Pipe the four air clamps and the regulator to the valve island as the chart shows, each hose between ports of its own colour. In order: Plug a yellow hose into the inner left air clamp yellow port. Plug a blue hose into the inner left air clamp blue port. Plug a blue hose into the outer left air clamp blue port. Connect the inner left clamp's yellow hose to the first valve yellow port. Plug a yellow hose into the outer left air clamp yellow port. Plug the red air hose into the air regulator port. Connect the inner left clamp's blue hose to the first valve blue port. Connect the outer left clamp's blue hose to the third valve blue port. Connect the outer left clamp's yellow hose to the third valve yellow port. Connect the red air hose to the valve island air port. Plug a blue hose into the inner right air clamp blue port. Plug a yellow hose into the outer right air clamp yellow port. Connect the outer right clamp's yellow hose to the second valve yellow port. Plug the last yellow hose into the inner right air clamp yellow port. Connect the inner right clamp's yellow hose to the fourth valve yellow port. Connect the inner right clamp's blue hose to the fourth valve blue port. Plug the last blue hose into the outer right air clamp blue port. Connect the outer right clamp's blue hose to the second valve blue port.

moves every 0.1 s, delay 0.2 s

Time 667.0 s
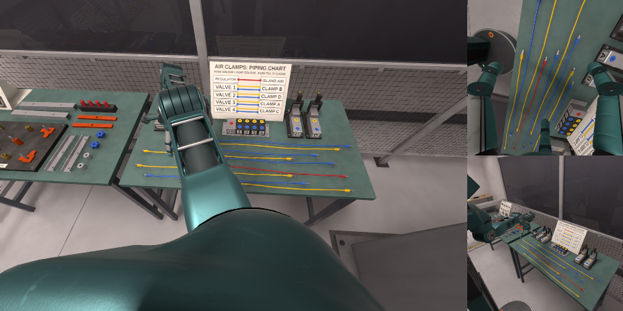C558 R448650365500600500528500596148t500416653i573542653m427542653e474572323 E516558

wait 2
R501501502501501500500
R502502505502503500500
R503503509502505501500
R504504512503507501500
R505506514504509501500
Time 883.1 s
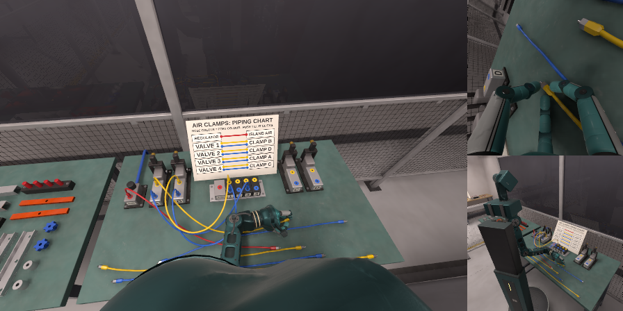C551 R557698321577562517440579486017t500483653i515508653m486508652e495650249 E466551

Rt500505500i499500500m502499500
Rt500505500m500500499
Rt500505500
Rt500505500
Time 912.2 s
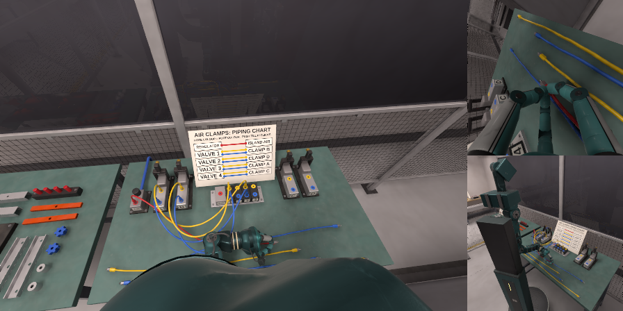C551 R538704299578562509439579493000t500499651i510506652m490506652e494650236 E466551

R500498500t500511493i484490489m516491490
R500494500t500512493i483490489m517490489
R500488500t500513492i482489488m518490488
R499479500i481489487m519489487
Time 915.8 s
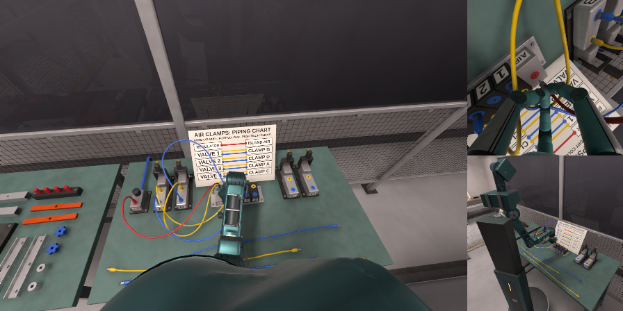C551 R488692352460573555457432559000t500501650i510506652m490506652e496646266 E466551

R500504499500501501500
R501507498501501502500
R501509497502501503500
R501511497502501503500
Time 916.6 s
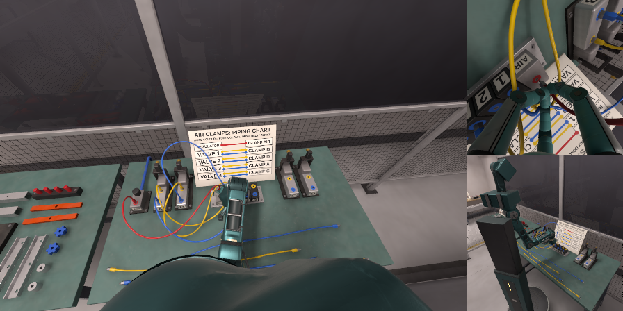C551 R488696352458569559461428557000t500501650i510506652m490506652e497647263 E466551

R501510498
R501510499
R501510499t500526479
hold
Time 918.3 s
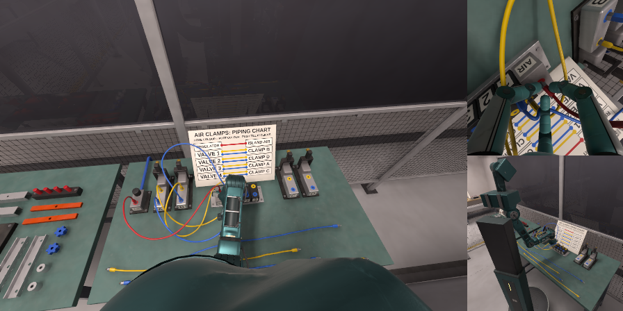C551 R487697353464578551456438565024t500481652i518510652m483510652e496646268 E466551

R496499506489499492500i499499500
R495498506490499492500
R496498505492499493500
R497499504494499495500
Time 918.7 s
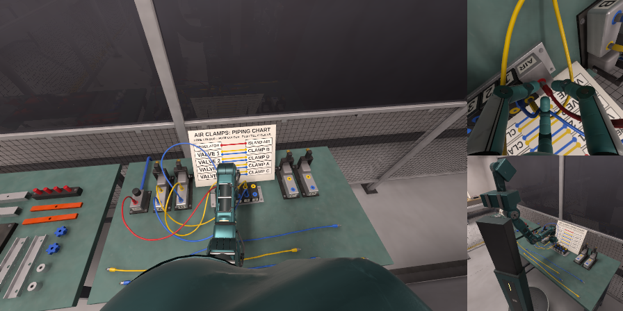C551 R486697354472588539450452572024t500480652i518510653m482510652e493642278 E466551

hold
hold
hold
hold
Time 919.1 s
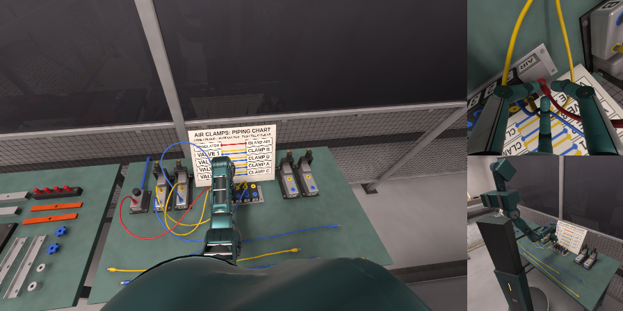C551 R486696354476591534448458574023t500480652i517510653m483510652e492640282 E466551

hold
hold
R498500503m496502502
R497500504
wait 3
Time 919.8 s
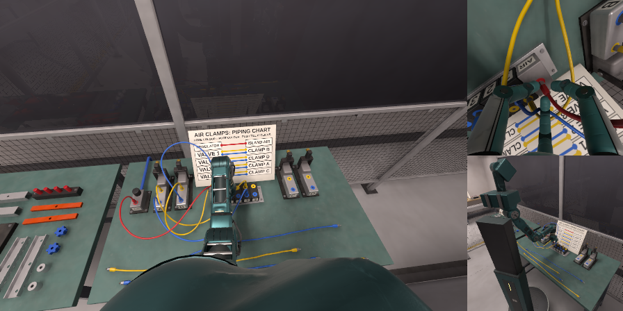C551 R485696354476591534448458574023t500480652i517510653m483510652e492640282 E466551

Rt500505500i496497500m503498501
Rm504498500
Rt500505500i495497500m504498500
R498501502t500505500i495497500m504498500
Rt500505500i495497500
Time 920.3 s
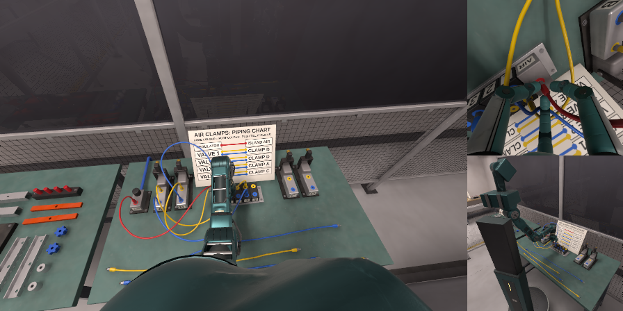C551 R485696354476591535448458574014t500484652i514508653m488507652e492639282 E466551

Rt500501499i497499498m499500500
Rt500514493i481489489m515491491
Rt500526484i468481474m529483477
Rt500534477i460477463m537479466
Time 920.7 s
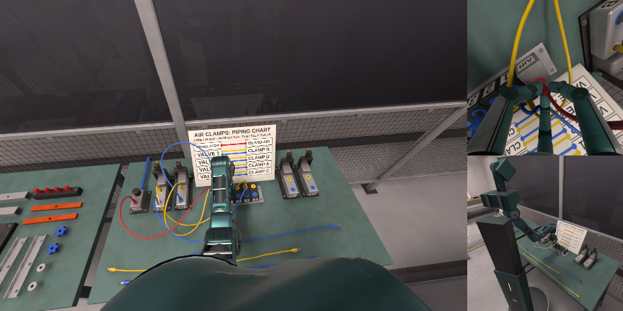C551 R485696355476591534448458574010t500486653i513507653m490506652e492639282 E466551

hold
hold
hold
hold
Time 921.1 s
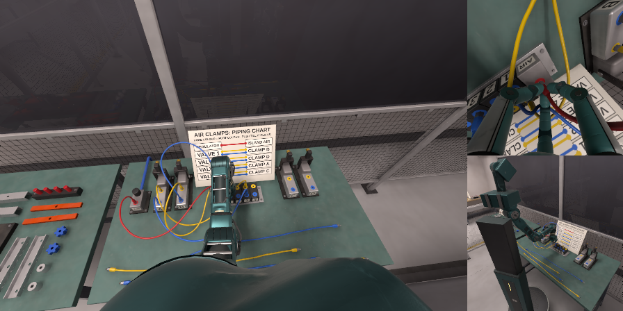C551 R485696354476591534447458574006t500488652i511506652m492505651e492639282 E466551

hold
R498501503
R498503503
R498506503
R498511504
R498514504
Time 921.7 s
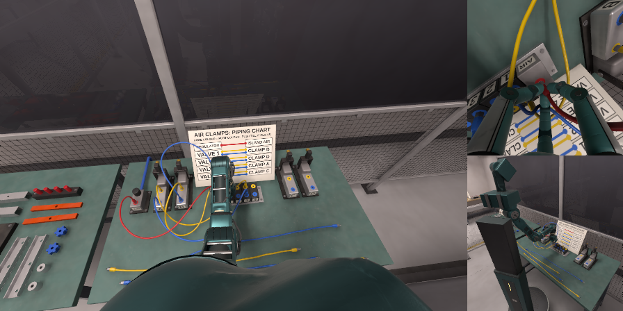C551 R485697355476591534447458574006t500489652i511506652m492505651e492639283 E466551

R498516504
R497516504
R497513505
hold
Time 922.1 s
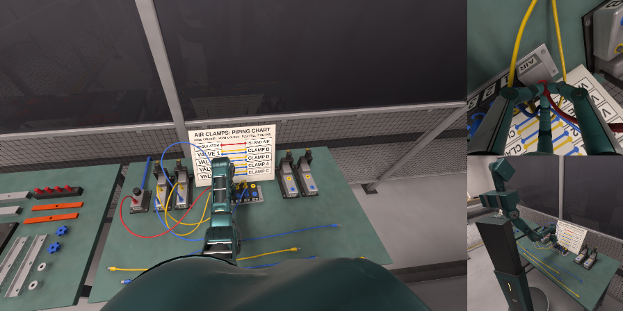C551 R486698356476591535448458574006t500489651i511506652m492505651e492639284 E466551

hold
hold
R497511503
R497509503
R497506503
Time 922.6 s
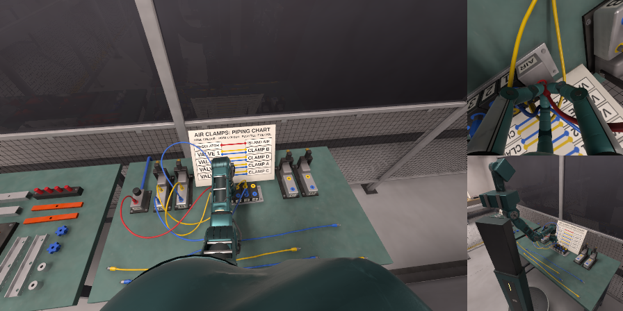C551 R486698356476591535448458574006t500489651i511506652m492505651e492639284 E466551

R498503502
R498501502
R498500502
hold
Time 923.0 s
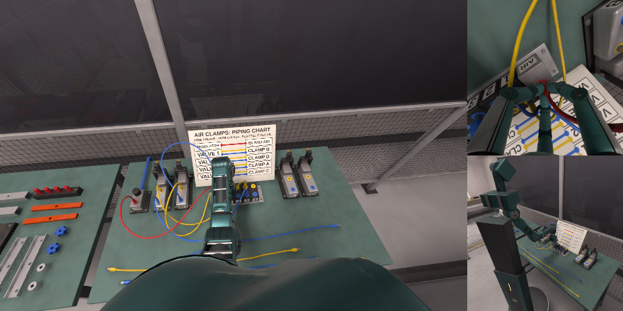C551 R486698354476591534448458574006t500489651i511506652m492505651e492639282 E466551

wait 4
R499501502t500528481i465480468m532481470
Rt500514491i480488484m518490486
R499498501502499500500t500497499i500500497m498501498
R499494500504499500500t500490501i507504500m490506501
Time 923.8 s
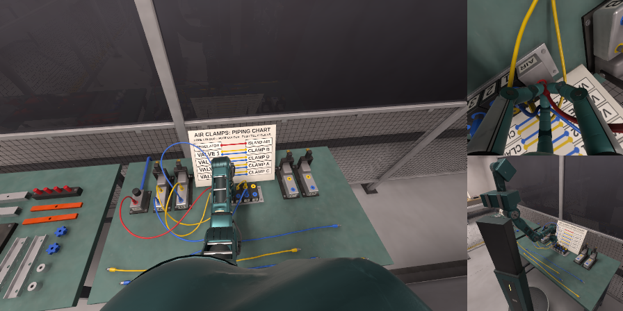C551 R486698354476591534447458574006t500489651i511506652m492505651e492639282 E466551

R501487499508498500500t500490501i508505501m489506502
R503480496511497500500t500491501i508505501m488507503
R504475492513497499500t500497501i506504501m490506503
R506469490515497498500t500501500m491505502
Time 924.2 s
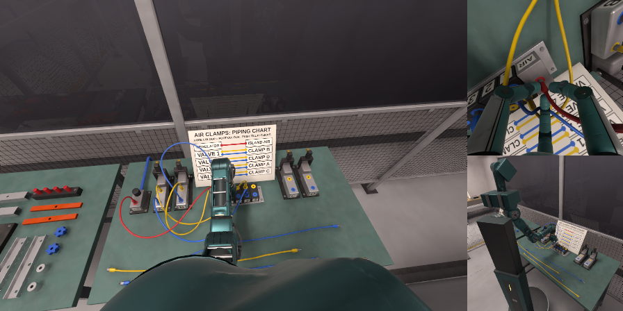C551 R486694353475588541446453570021t500479652i517510652m486508651e493643275 E466551

R509465487516497497500m496502501
R511463485516497497500m502499500
R512463482515497496500i499500500m504498499
R512465482513497495500i498499500m504498499
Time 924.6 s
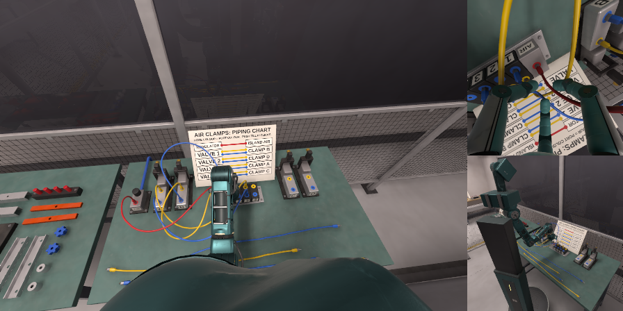C551 R489680349476578558442441555032t500478652i521512653m477513653e494648261 E466551

R509474486510498495500i497498500
R506483491507499497500
R503492496
R501498499501500499500
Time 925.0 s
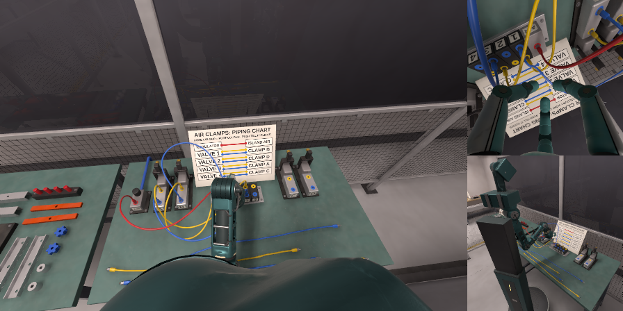C551 R494666343479567571436436542027t500479652i519511653m481511652e494649253 E466551

hold
hold
R500500500
hold
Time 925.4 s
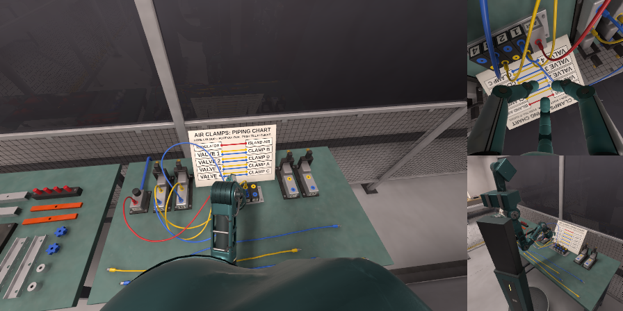C551 R494665342479567571435436541027t500479652i518511653m481511652e494650252 E466551

hold
hold
hold
hold
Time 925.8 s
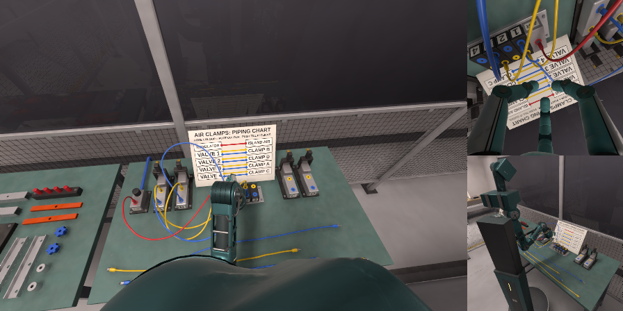C551 R494665342479567571435436541027t500479652i518511653m481511652e494650252 E466551

hold
hold
hold
hold
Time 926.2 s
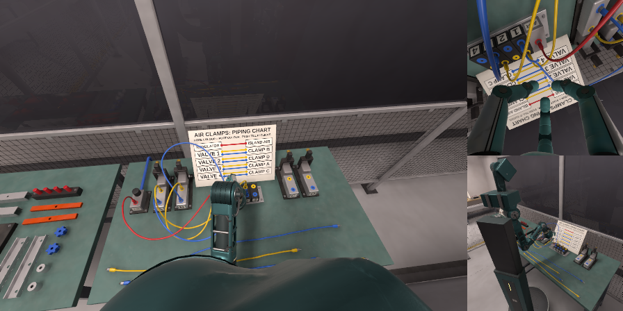C551 R494665342479567571435436541027t500479652i518511653m481511652e494650252 E466551

hold
hold
R500500498499498497500
R501501497499496493500
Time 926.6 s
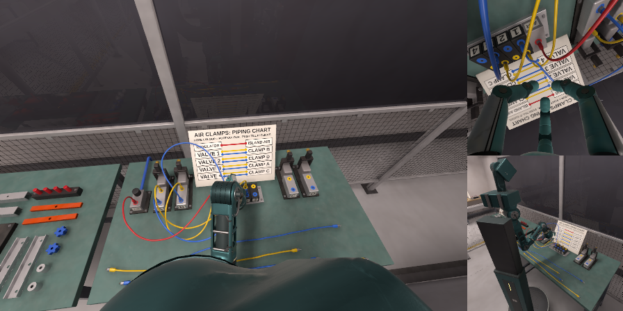C551 R494665342479567571435436541027t500479652i518511653m481511652e494650252 E466551

R501501494499492487500
R501501491498489481500
R501501489496487476500
R501501488495486473500
